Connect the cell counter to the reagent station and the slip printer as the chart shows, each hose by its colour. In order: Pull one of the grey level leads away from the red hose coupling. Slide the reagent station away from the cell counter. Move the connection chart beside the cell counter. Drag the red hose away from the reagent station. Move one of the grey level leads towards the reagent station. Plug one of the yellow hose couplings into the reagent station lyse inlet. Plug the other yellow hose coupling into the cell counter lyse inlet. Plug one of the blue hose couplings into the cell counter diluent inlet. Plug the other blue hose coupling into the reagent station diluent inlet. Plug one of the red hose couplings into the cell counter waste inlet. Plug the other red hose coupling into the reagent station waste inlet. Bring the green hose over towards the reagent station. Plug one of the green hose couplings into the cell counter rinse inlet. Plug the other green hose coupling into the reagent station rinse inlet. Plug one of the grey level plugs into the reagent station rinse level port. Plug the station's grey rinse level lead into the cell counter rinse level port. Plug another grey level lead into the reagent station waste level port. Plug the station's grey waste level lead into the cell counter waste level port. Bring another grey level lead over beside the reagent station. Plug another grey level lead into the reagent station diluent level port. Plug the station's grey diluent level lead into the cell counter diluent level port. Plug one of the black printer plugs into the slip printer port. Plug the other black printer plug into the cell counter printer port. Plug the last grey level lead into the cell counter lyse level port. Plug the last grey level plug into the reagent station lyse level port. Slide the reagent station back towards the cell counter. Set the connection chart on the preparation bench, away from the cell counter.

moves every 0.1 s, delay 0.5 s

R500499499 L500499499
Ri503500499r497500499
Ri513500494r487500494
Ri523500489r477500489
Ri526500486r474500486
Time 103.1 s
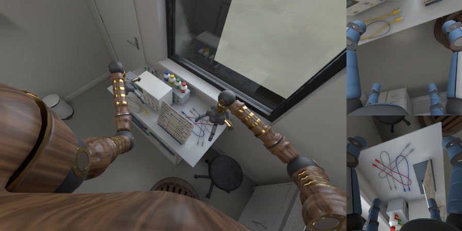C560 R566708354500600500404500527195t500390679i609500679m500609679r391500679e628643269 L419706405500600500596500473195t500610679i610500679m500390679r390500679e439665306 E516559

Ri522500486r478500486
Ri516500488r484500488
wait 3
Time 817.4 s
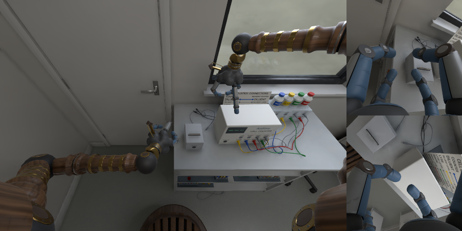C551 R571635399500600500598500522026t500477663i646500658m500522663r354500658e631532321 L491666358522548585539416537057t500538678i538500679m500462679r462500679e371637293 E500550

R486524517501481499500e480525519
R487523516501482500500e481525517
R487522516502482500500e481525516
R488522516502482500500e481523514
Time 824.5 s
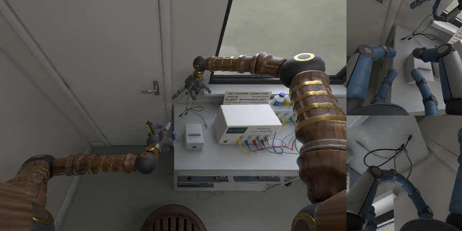C551 R532665434495598521478478595000t500491664i631500669m500505665r368500668e602561345 L491666358522548585539416537057t500538678i538500679m500462679r462500679e372637292 E500550

R504456493r504500502e503479494
R505456493e503479493
R505455493r502500501e502479493
R506456493e502481493
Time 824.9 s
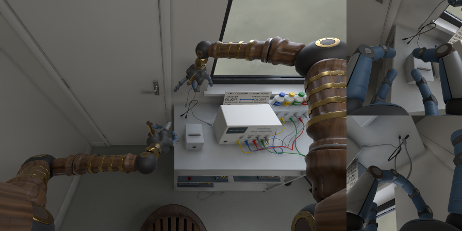C551 R534643431495598521478479595000t500491664i620500675m500505665r379500675e607547341 L491666358522548585539416537057t500538678i538500679m500462679r462500679e372637292 E500550

R506457494e500482494
R505463495
R504472495e501496498
R502485497e501504501
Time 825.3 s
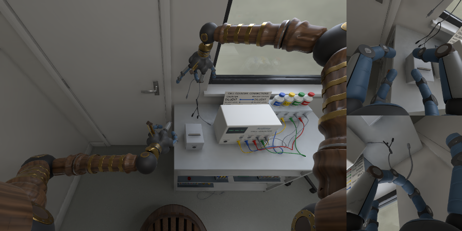C551 R536624428495598521478479595000t500491664i616500677m500505665r384500677e610536337 L491666358522548585539416537057t500538678i538500679m500462679r462500679e372637292 E500550

hold
hold
hold
hold
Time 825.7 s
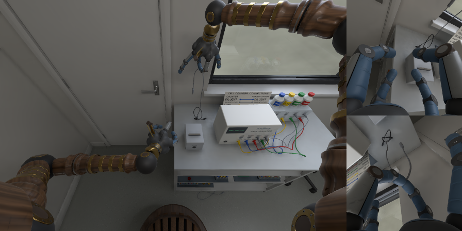C551 R538607427495598521478479595000t500491664i616500677m500505665r384500677e612529334 L491666358522548585539416537057t500538678i538500679m500462679r462500679e372637293 E500550

hold
hold
hold
hold
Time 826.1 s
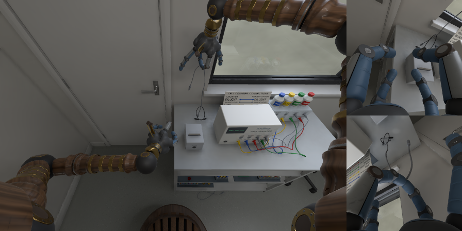C551 R538605426495598520478479595000t500491664i616500677m500505665r384500677e612530334 L491666358522548585539416537057t500538678i538500679m500462679r462500679e371637292 E500550

R500499498
hold
hold
hold
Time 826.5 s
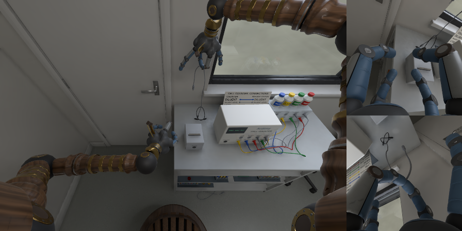C551 R538605426495598520478479595000t500491664i616500677m500505665r384500677e612530334 L491666358522548585539416537057t500538678i538500679m500462679r462500679e372637292 E500550

hold
hold
hold
hold
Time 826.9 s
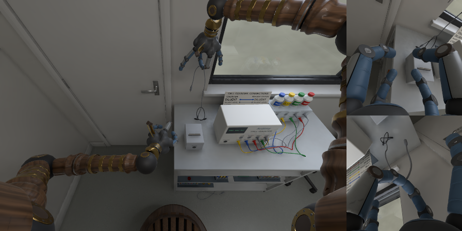C551 R538605426495598520478479595000t500491664i616500677m500505665r384500677e612530334 L491666358522548585539416537057t500538678i538500679m500462679r462500679e372637292 E500550

hold
hold
hold
hold
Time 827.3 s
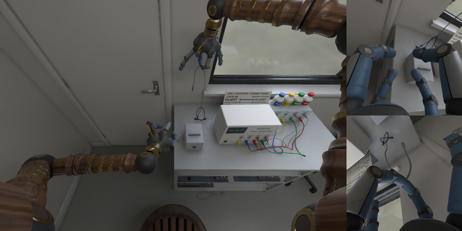C551 R538605426495598520478479595000t500491664i616500677m500505665r384500677e612530334 L491666358522548585539416537057t500538678i538500679m500462679r462500679e372637292 E500550

hold
hold
hold
hold
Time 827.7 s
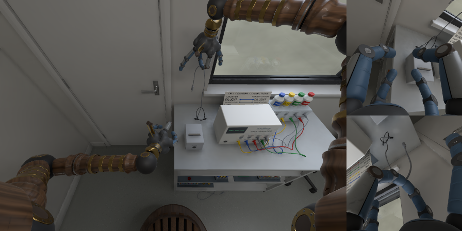C551 R538605426495598520478479595000t500491664i616500677m500505665r384500677e612530334 L491666358522548585539416537057t500538678i538500679m500462679r462500679e372637292 E500550

hold
hold
hold
hold
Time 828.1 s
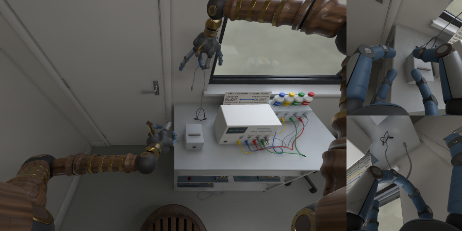C551 R538605426495598520478479595000t500491664i616500677m500505665r384500677e612530334 L491666358522548585539416537057t500538678i538500679m500462679r462500679e372637292 E500550

hold
hold
hold
hold
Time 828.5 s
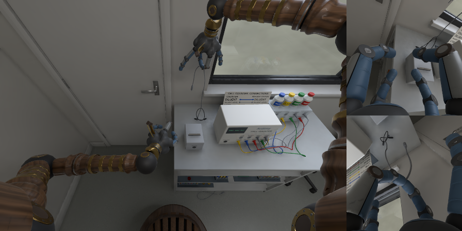C551 R538605426495598520478479595000t500491664i616500677m500505665r384500677e612530334 L491666358522548585539416537057t500538678i538500679m500462679r462500679e372637292 E500550

hold
hold
hold
hold
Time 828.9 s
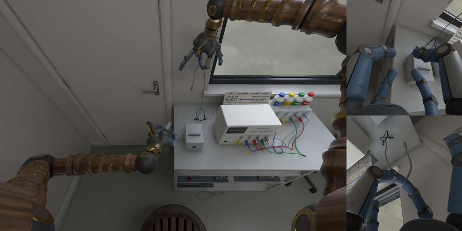C551 R538605426495598520478479595000t500491664i616500677m500505665r384500677e612530334 L491666358522548585539416537057t500538678i538500679m500462679r462500679e372637292 E500550

hold
hold
hold
hold
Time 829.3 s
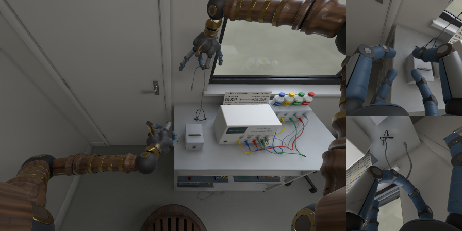C551 R538605426495598520478479595000t500491664i616500677m500505665r384500677e612530334 L491666358522548585539416537057t500538678i538500679m500462679r462500679e372637292 E500550

hold
hold
R500498499
R500496499 L500496499
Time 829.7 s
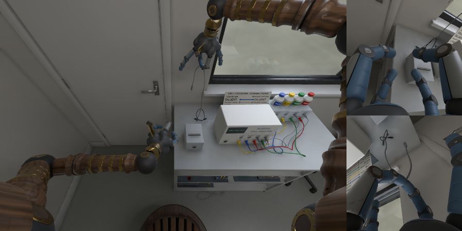C551 R538605426495598520478479595000t500491664i616500677m500505665r384500677e612530334 L491666358522548585539416537057t500538678i538500679m500462679r462500679e372637292 E500550

R500491498e497495502 L500491499e500491502
R500485498e497487503 L500486499e500484501
R500479498e497483503 L500481498e500479500
R500476498e497482503 L500476498e500478501
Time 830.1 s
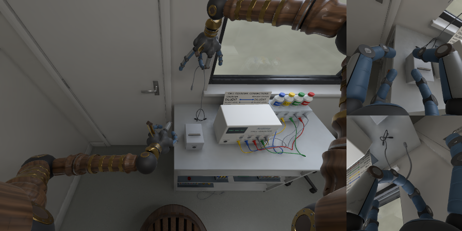C551 R538605426495598520478479595000t500491664i616500677m500505665r384500677e612530334 L491666358522548585539416537057t500538678i538500679m500462679r462500679e372637292 E500550

R500472498e497480502 L500472499e500477503
R500475499e497481502 L500475499e500478503
R500478499e497483503 L500478499e500479501
R500479499e497483503 L500479499e500479500
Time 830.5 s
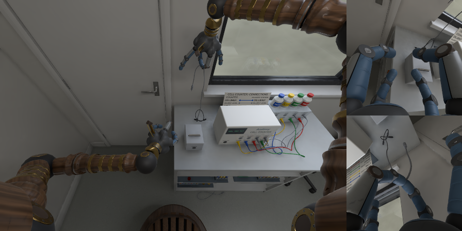C551 R538605426495598520478479595000t500491664i616500677m500505665r384500677e612528333 L491666358522548585539416537057t500538678i538500679m500462679r462500679e372636292 E500550

R500478499e497482503 L500479499e500479501
R500479498e497483503 L500480499e500480501
R500481498e497484503 L500481499e500480500
R500480498e497483503 L500480498e500479500
